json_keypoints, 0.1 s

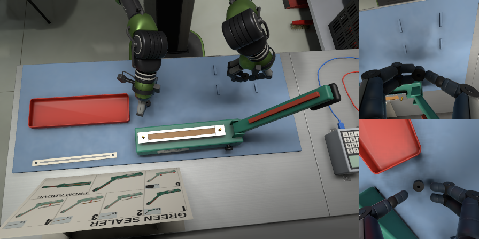R 522 -130 902, 0 0 -100, -95 32 0, 39, tips 0 -28 130, 12 27 131, -12 27 131. L 513 176 1008, 0 0 -100, 23 97 0, 16, tips 0 18 129, 12 -16 130, -12 -14 129. Base. Camera 876 -108 1756, -31 9 -95, 9 99 6
{"right": {"points": [522.6, -130.0, 1022.2, 550.1, -139.4, 902.1, 494.4, -120.3, 902.3], "thumb": [0.0, -28.5, 129.7], "index": [11.5, 27.5, 131.0], "middle": [-11.5, 27.4, 130.8]}, "left": {"points": [513.6, 176.0, 1128.1, 517.6, 193.1, 1008.0, 509.3, 158.3, 1008.1], "thumb": [0.0, 17.9, 129.0], "index": [11.5, -15.6, 129.7], "middle": [-11.5, -14.3, 129.2]}, "base": [0.0, 0.0, 0.000]}

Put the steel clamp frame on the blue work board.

{"right": {"points": [523.7, -130.0, 1084.6, 551.0, -139.4, 964.4, 495.4, -120.3, 964.7], "thumb": [0.0, -28.9, 129.9], "index": [11.5, 27.6, 130.9], "middle": [-11.5, 27.1, 130.6]}, "left": {"points": [513.5, 176.0, 1128.1, 515.9, 185.8, 1008.1, 511.1, 165.7, 1008.2], "thumb": [0.0, 10.5, 125.6], "index": [11.5, -7.9, 126.0], "middle": [-11.5, -8.7, 126.6]}}
